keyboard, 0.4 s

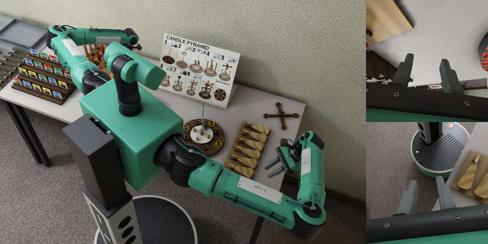R 341 1284 800, -68 72 -15, -21 0 98, 30. L -361 1359 1487, -39 89 -23, 51 0 -86, 43. Base. Camera 1473, -1 77 64, 100 1 0

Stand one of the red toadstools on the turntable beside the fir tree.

L> a77 f6 w57 k1 e10 j2
